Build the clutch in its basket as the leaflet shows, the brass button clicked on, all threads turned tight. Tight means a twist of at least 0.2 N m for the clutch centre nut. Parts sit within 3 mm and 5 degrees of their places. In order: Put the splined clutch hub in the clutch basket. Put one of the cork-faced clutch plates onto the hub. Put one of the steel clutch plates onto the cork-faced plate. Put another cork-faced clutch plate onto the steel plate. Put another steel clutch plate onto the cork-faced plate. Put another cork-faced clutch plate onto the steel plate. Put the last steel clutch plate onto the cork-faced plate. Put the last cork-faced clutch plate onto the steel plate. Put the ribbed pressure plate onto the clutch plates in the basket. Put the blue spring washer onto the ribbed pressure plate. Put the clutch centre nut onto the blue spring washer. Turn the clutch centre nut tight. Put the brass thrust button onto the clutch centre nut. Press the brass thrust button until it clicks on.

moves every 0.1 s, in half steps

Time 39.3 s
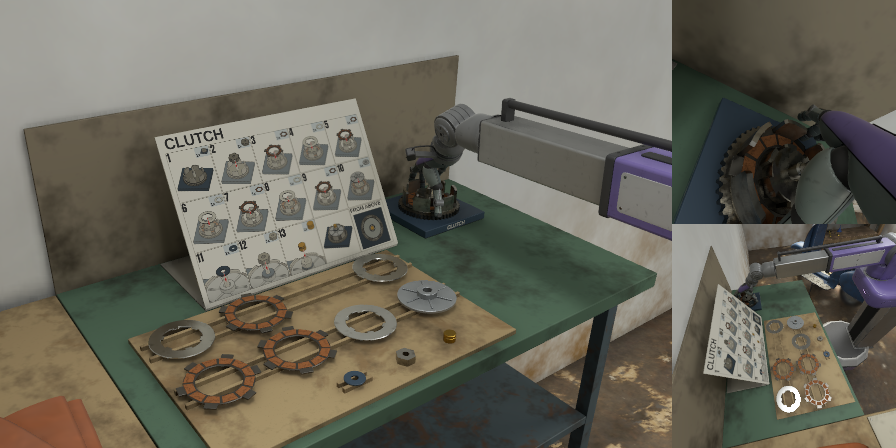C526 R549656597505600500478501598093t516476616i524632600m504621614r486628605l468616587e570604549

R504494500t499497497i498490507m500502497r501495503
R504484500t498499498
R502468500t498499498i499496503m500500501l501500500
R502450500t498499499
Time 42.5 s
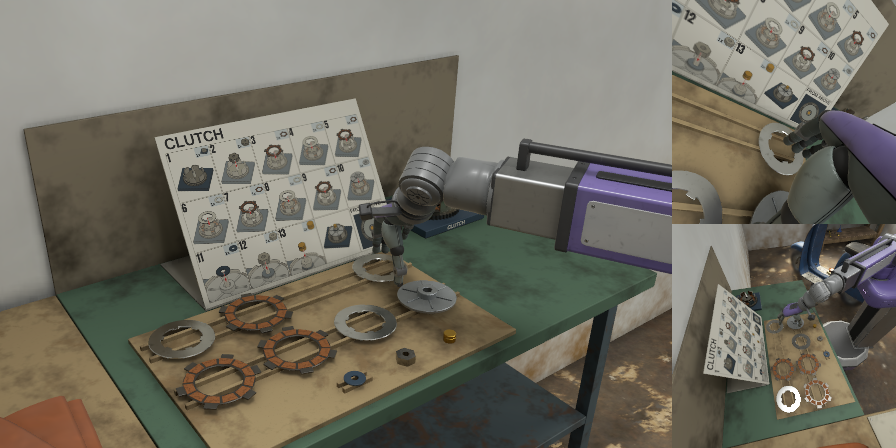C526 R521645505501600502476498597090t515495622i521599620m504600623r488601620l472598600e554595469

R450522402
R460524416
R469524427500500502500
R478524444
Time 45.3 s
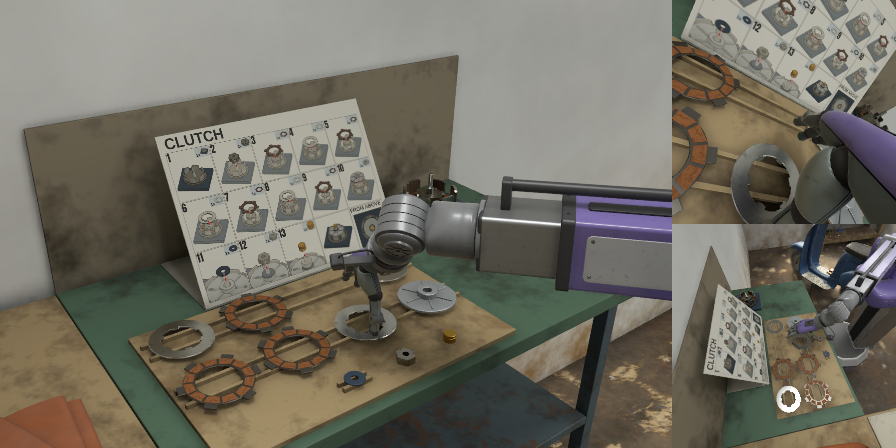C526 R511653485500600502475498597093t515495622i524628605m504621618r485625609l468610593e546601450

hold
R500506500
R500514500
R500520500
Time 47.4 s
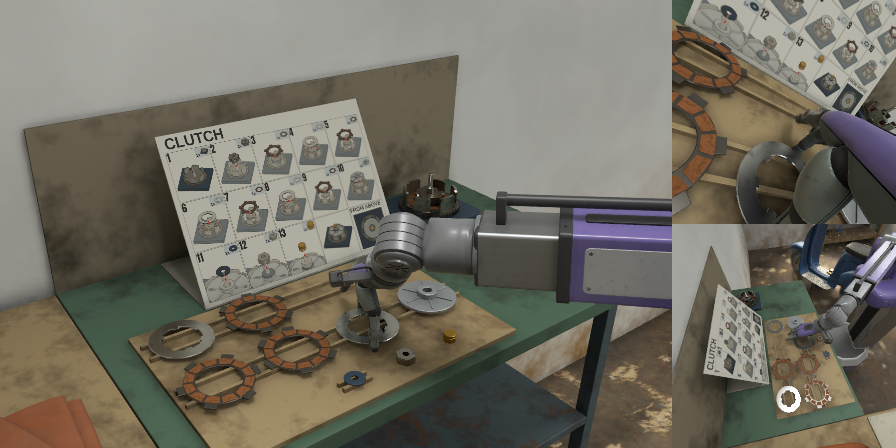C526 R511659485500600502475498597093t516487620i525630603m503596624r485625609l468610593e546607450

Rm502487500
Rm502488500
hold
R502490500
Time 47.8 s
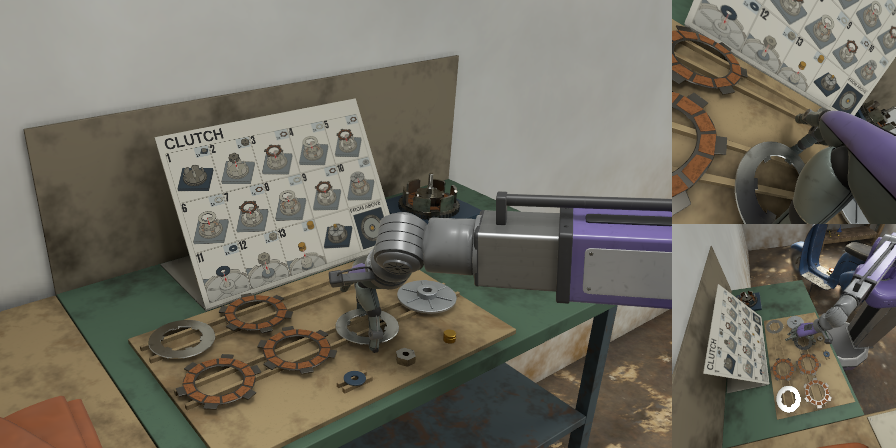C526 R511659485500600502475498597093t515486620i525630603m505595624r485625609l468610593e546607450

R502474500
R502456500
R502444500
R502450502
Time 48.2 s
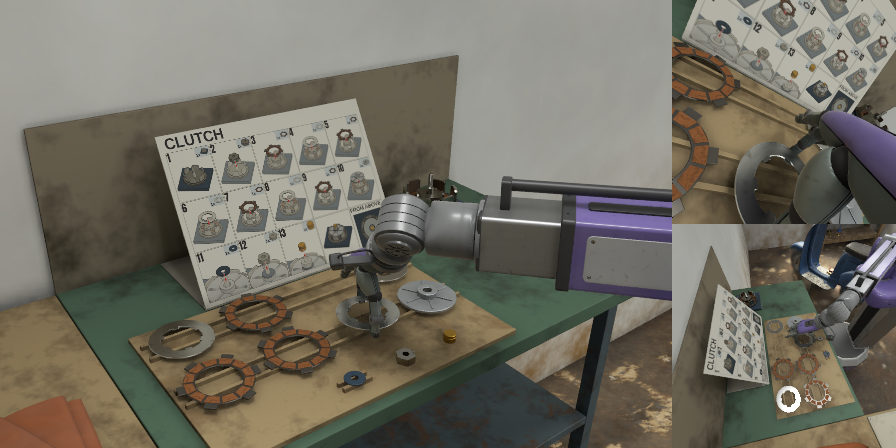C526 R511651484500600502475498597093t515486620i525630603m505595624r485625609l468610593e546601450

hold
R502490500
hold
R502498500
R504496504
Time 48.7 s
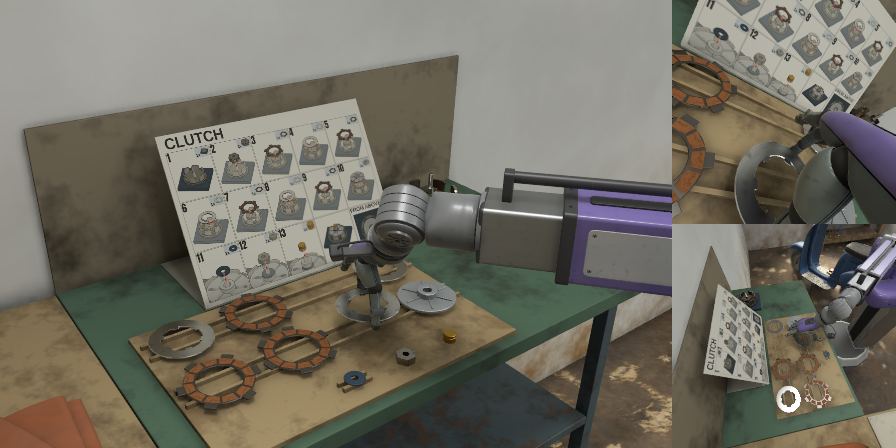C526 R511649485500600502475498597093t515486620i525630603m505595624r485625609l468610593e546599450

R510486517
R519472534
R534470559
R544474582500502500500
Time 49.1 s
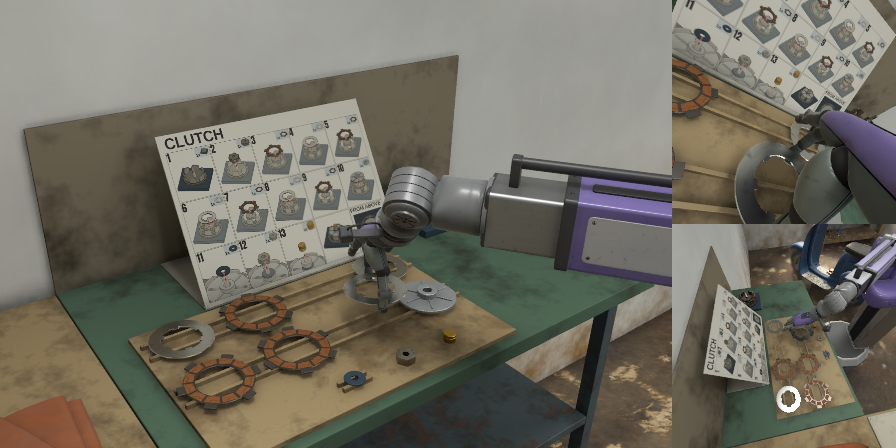C526 R515645493500600502475498597093t515486620i525630603m505595624r485625609l468610593e549595455

R552480597500504500500
R554480603
R556480605502504502500
R559480607
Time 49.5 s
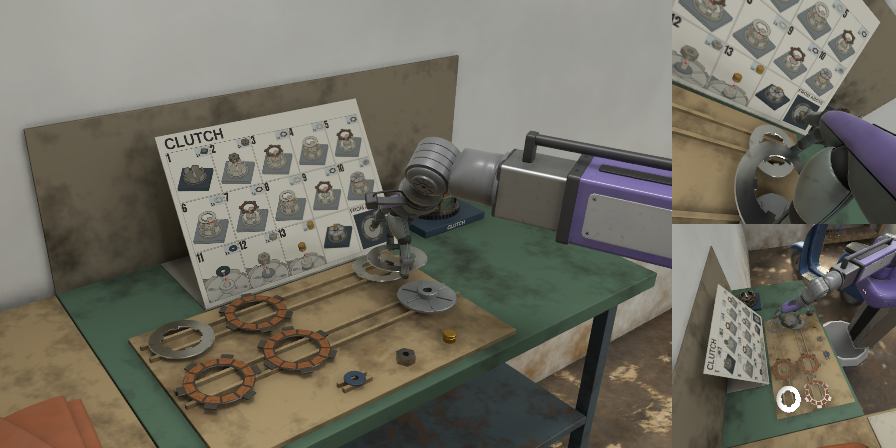C526 R525641513499600502478498597093t515486620i524630603m505595624r485625609l468610593e557593471

R559480607502504500500
R559480607502504500500
R556480605502504500500
R557478607502504500500
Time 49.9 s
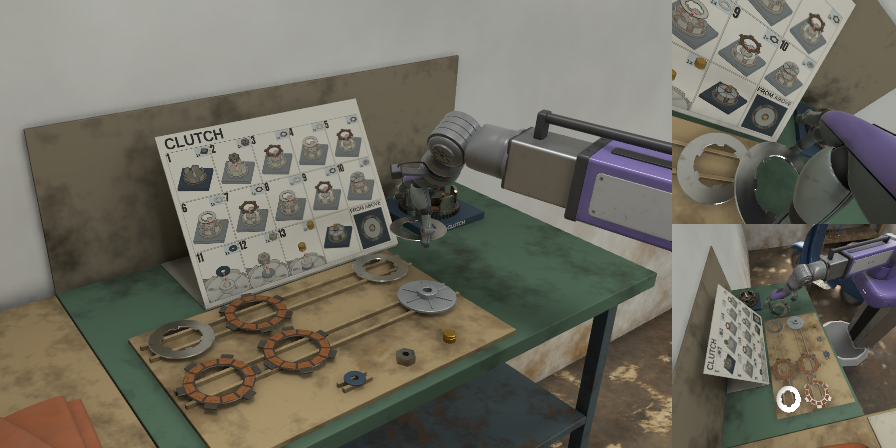C526 R536638533499600502480498598093t515486620i524630603m505595624r485625609l468610593e565590488

R557478607502504500500
R557480607502504500500
R551484608502504500500
R543486612502506500500
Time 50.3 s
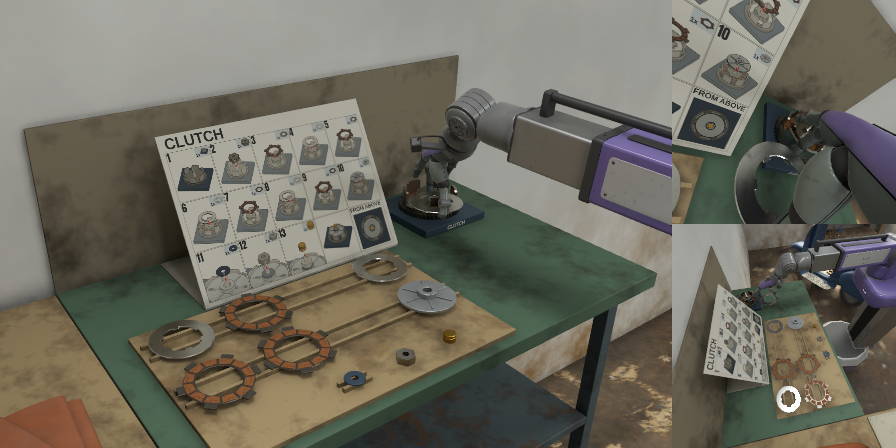C526 R546635554499600502482498598093t515486620i524630603m505595624r485625609l468610593e572587506

R529490616
R520492621502504502500
R510496622502504502500
R506498620
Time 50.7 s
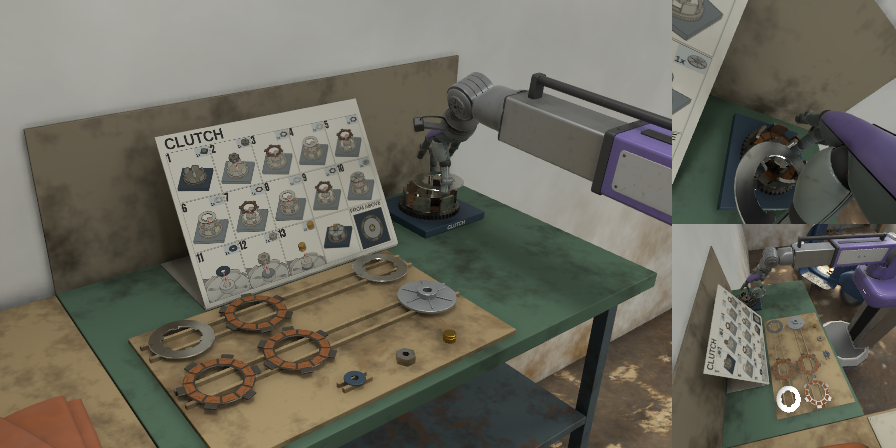C526 R549634578499600503485497599093t515486620i524630603m505595624r485625609l468610593e573586526

R501500612502502500500
R500504602502502500500
R500520578
R499536554502502500500
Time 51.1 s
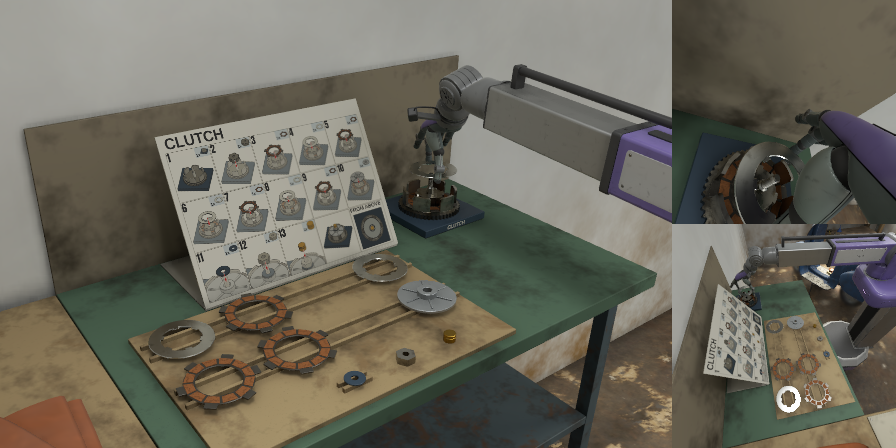C526 R549637596499600503486497599093t515486620i524630603m505595624r485625609l468610593e571587546

R501544526
R501538508
R502524498
hold
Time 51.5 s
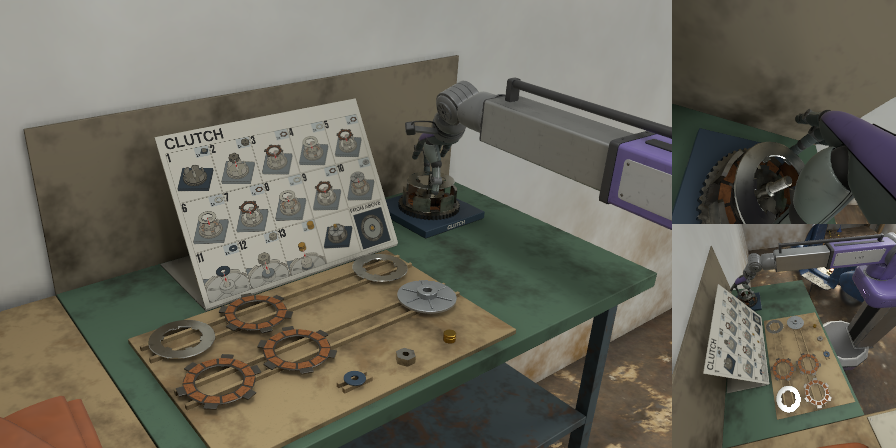C526 R549643599499600504486496599093t515486620i524630603m505595624r485625609l468610593e571594549

hold
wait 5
R502502500498500502500
R502508500494500503500
R502516500492500503500
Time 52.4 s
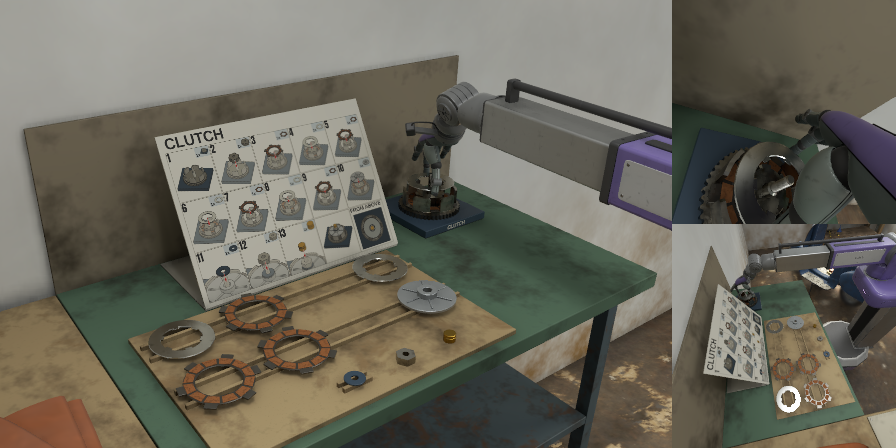C526 R549644599499600502486497599093t515486620i524630603m505595624r485625609l468610593e571595549

R502520500492500501500
R502520502
R502518502
R502514500
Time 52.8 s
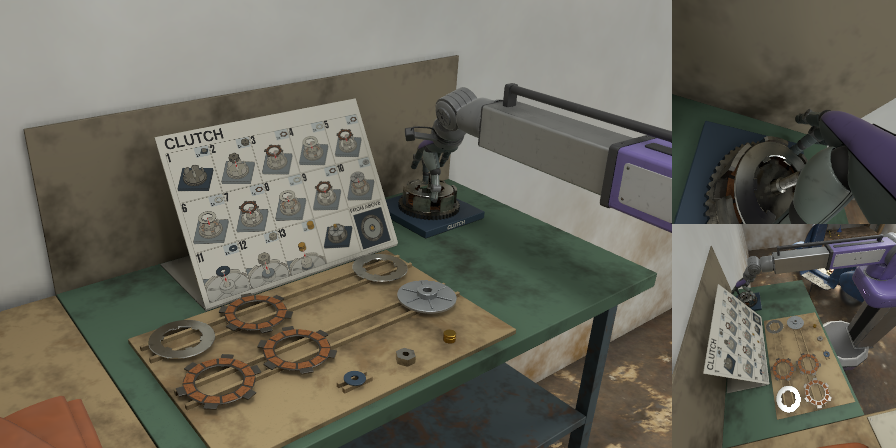C526 R549649599499600499486501599093t515486620i524630603m505595624r485625609l468610593e571598551

R504510498
hold
R504500496
R502498496504500500500
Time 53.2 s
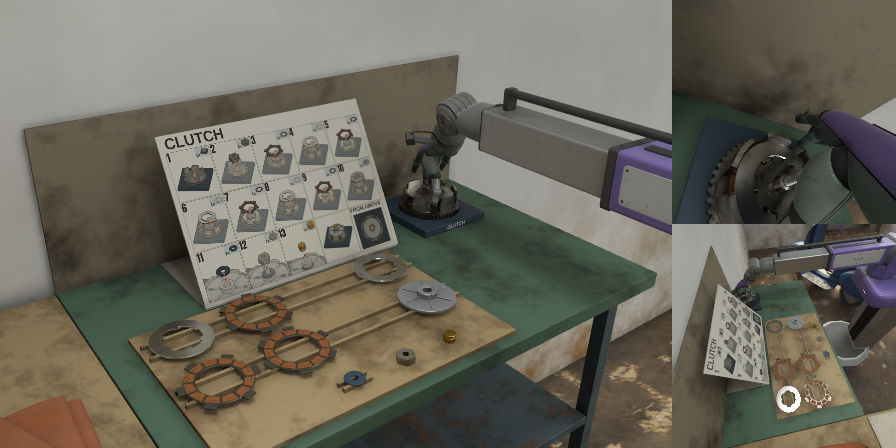C526 R549650599498600499486501599093t515486620i524630603m505595624r485625609l468610593e571599551

R502500496506500501500
R502502498508500501500
R502506498506500501500
R502508498
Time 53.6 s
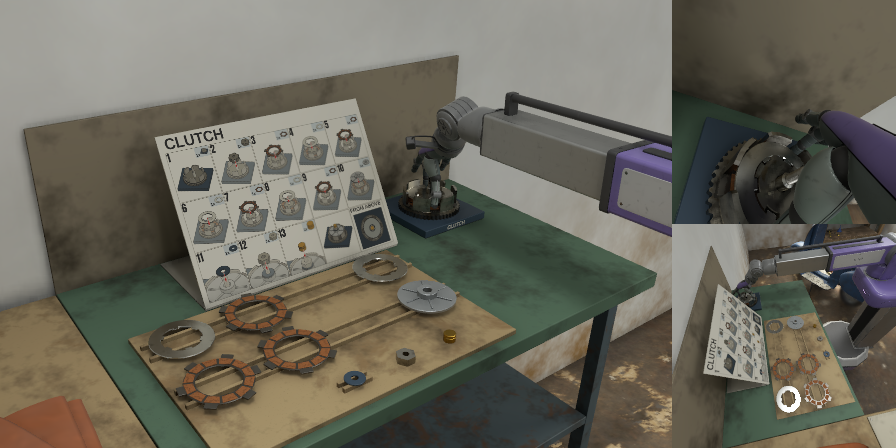C526 R549651598498600503486497599093t515486620i524630603m505595624r485625609l468610593e571601548

R502508500
hold
hold
hold
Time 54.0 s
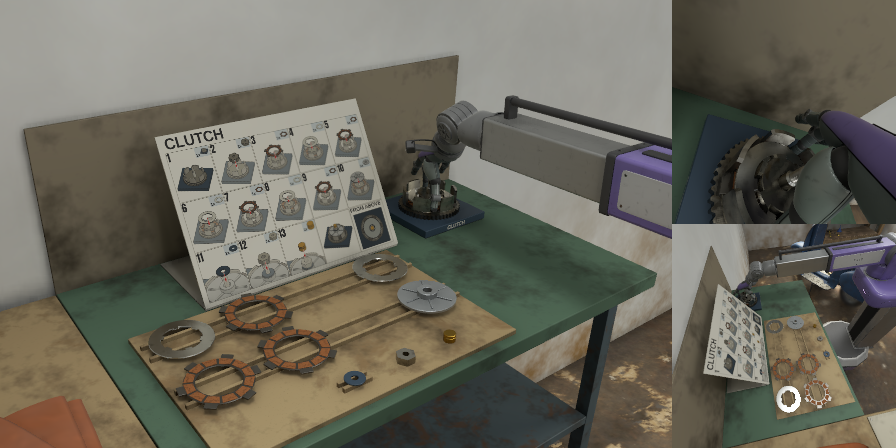C526 R549653598498600504486496599093t515486620i524630603m505595624r485625609l468610593e571602548

Rt500504501m500494500
Rt500501500m499500500
Rt500499500m500501500
Ri500501499r500501499l500501499
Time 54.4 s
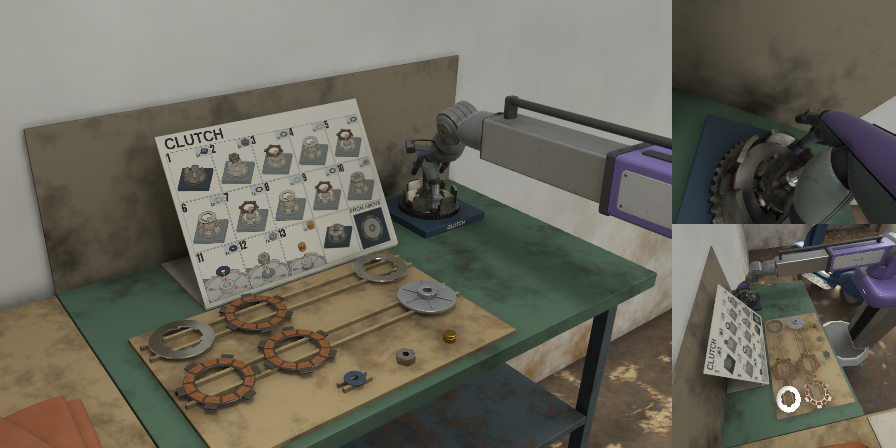C526 R549653598498600504486496599093t515485619i524630603m505596624r485625609l468610593e571602548

Rt499499500i500502498m501501500r500502498l500502498
Rt500498499i500502498r500502498
Rt500493498i499498501m500509498r501501499l501505496
Rt500490494i498494504m499516494r502498501l502505495
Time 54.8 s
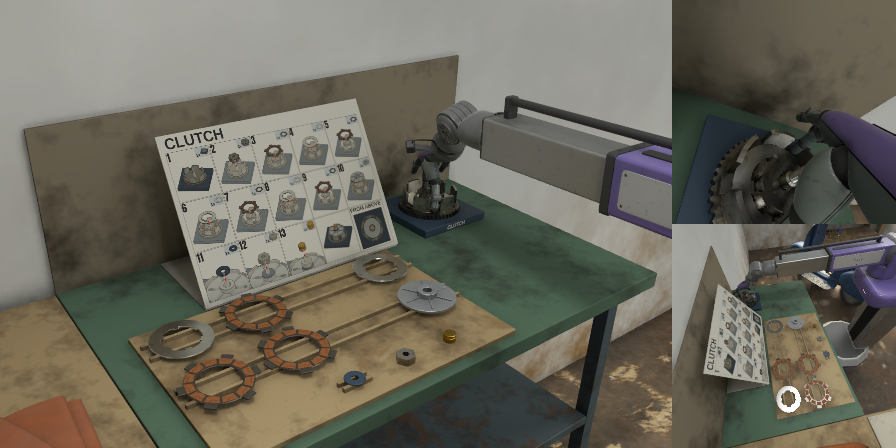C526 R549653598498600503486496599093t515482618i524631602m506599624r485627607l468613590e571602548

Rt500491494i497490506m499518491r502495502l502503497
Rt500495498i498490506m499513493r502494503l502500499
Rt500496499i499493504m499508495l502499501
Ri499496503r501497502l501499501
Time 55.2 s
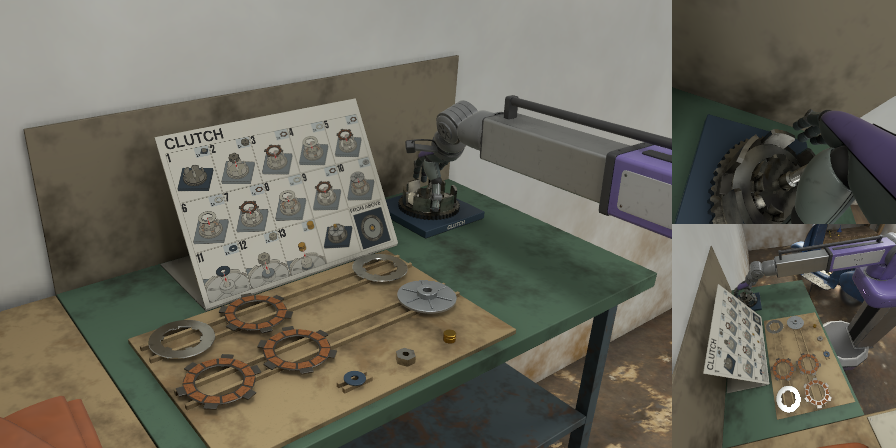C526 R549653598498600503486496599093t515475615i522620609m504618615r487621610l471615588e571602548

R502488498t500501500
R502470498i500498501
R502448498i500499500
R502432500
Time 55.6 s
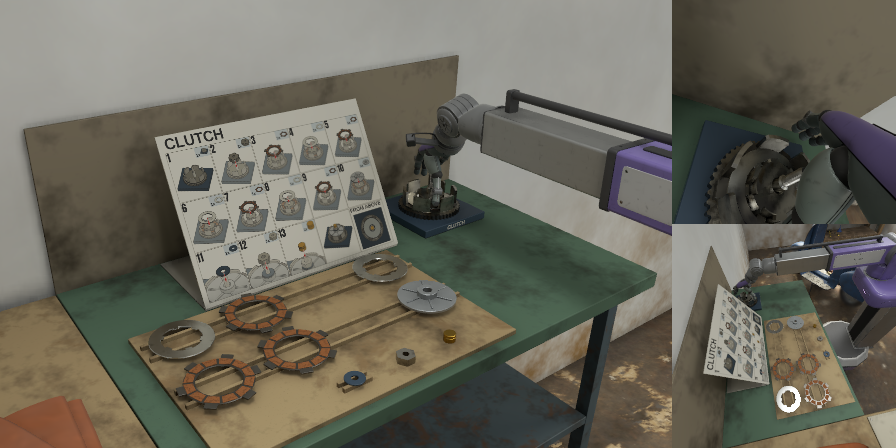C526 R549648598498600504486496599093t515476615i521618610m504619614r488619611l471615588e571598548

R502426500
R502426500
R504442498
hold
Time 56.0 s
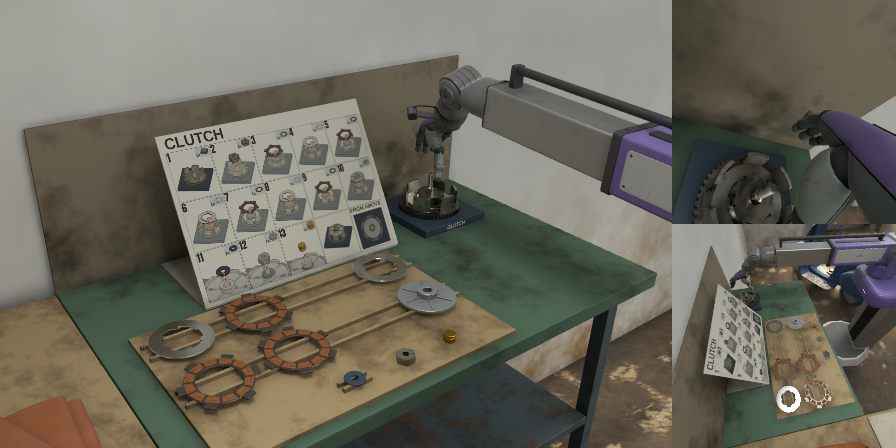C526 R549635598498600504486496599093t515476615i521618610m504619614r488619611l471615588e571587548

R504490500
R502498500
hold
R501498494
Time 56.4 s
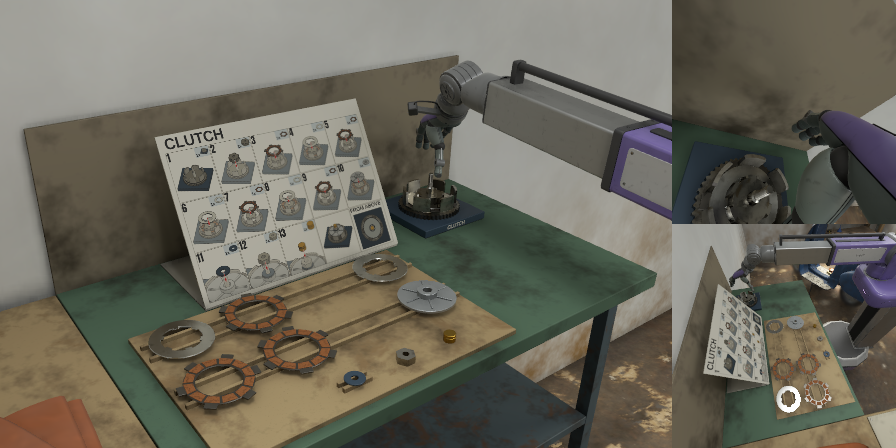C526 R549634598498600503486496599093t515476615i521618610m504619614r488619611l471615588e571586548

R501498472
R501498444
R500496414500502500500
R498498396
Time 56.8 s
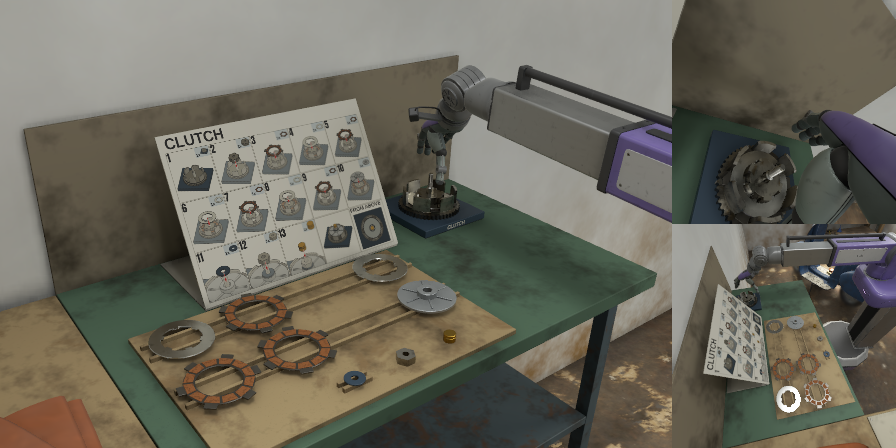C526 R549634587498600504487496599093t515476615i521618610m504619614r488619611l471615588e572586539

R497498384
R494498380498502500500
R486500379
R475502384498502498500
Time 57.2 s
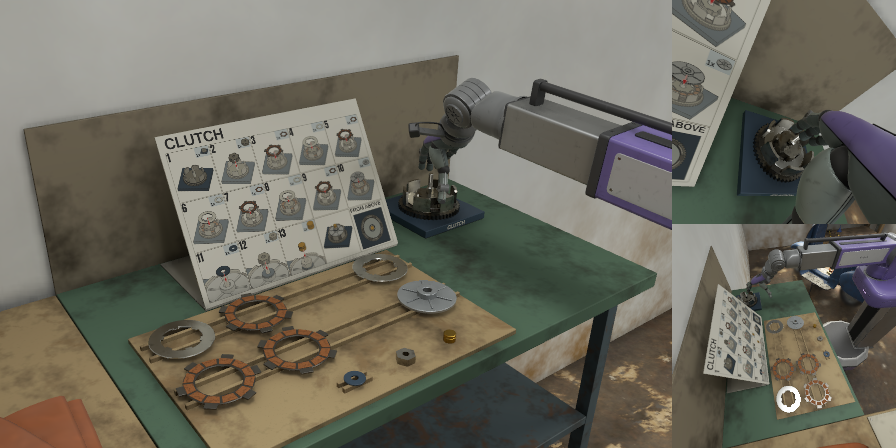C526 R546634564498600504488496599093t515476615i521618610m504619614r488619611l471615588e571586518

R461506387498502498500
R447508393
R436510400498502500500
R428510402498502500500
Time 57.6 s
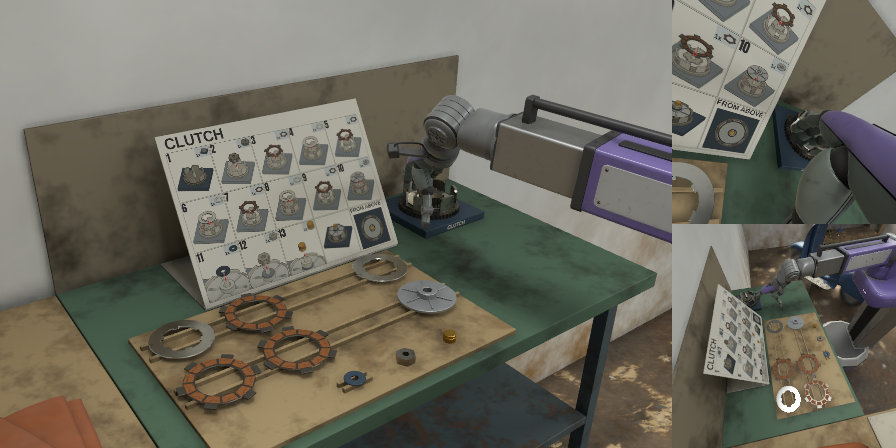C526 R535636543499600503490497599093t515476615i521618610m504619614r488619611l471615588e563588500

R424512405498502500500
R425512407498502500500
R425512409496502500500
R427510409496502500500
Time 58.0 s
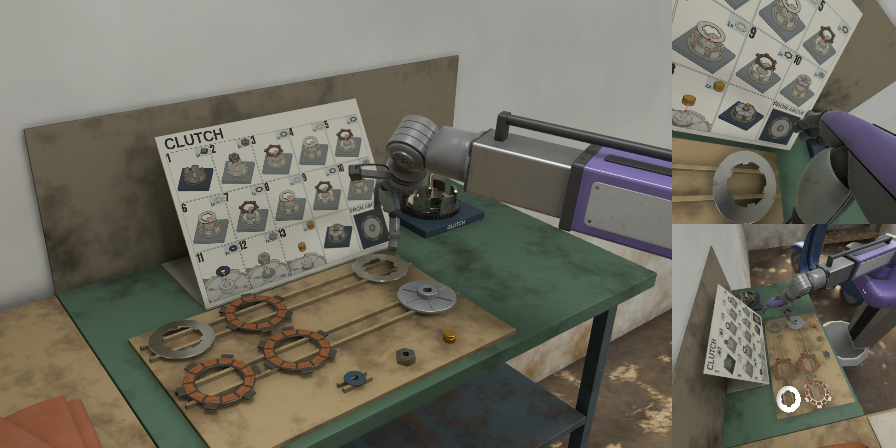C526 R520639525499600502492498600093t515476615i521618610m504619614r488619611l471615588e550590485

R427510409498502500500
R425512407498502500500
R425512407498502500500
R425512407498502500500
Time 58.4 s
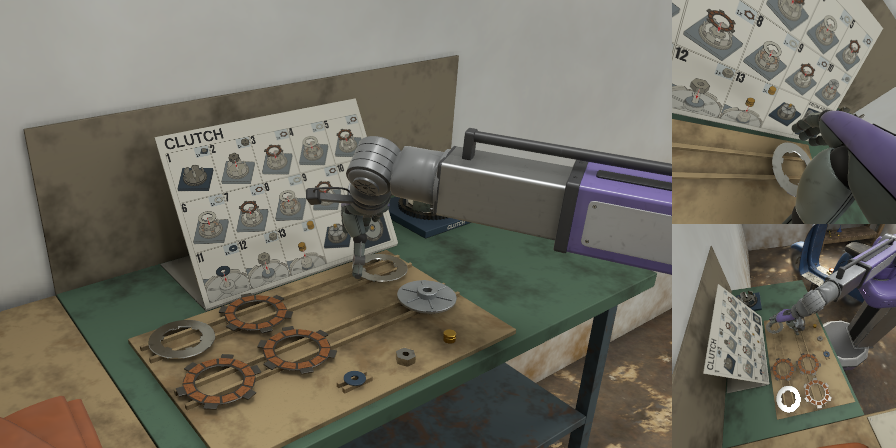C526 R505641507499600502493498600093t515476615i521618610m504619614r488619611l471615588e536592471

R425512407498502500500
R425512407498502500500
R425512407498502500500
R427510409498502500500
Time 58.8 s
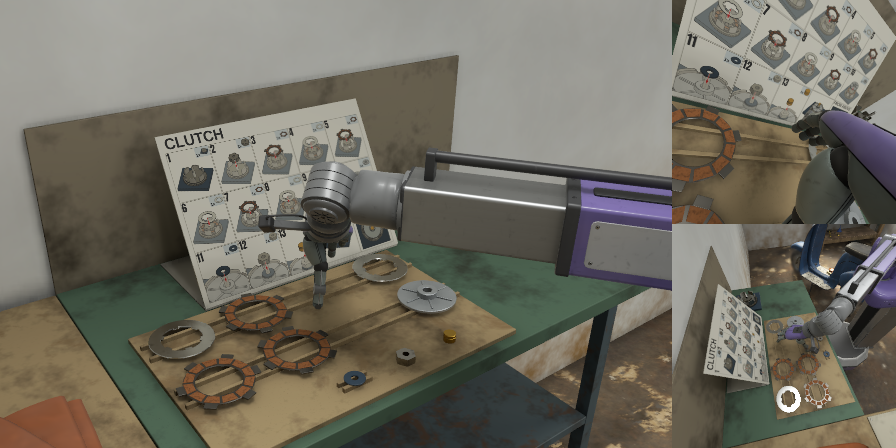C526 R490644489500600501495499600093t515476615i521618610m504619614r488619611l471615588e522594456

R425512407498502500500
R425512407498502500500
R425512407
R425512409498502500500
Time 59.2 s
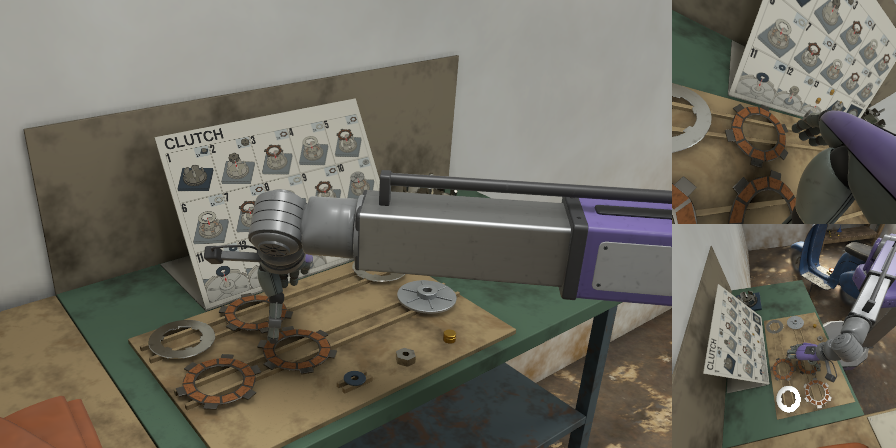C526 R475647471500600501496499600093t515476615i521618610m504619614r488619611l471615588e507596441

R427512411
R432512416
R442516423498500500500
R453520434
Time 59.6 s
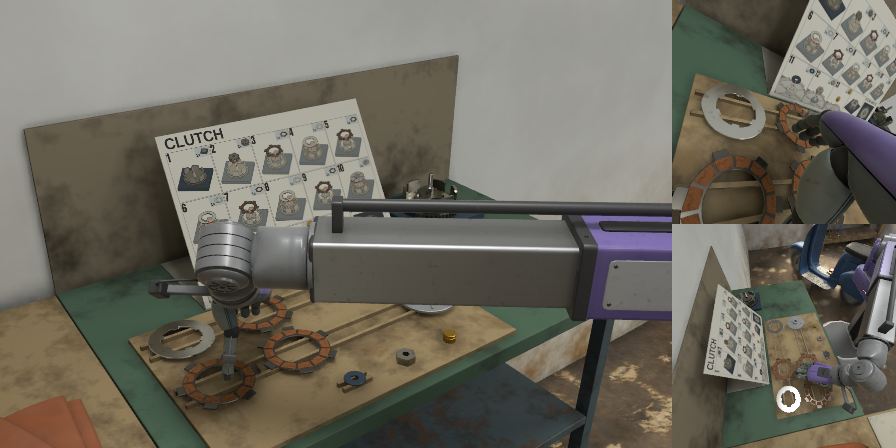C526 R462650455500600500497500600093t515476615i521618610m504619614r488619611l471615588e493598427

R467522449
R476520460
R488512479
hold
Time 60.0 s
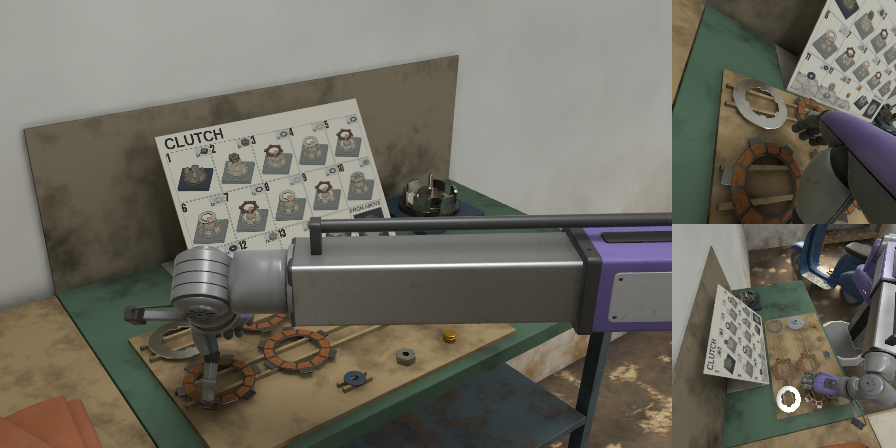C526 R458654448500600500497500600093t515476615i521618610m504619614r488619611l471615588e488602420

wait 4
R502498502
hold
R502498502500502500500
hold
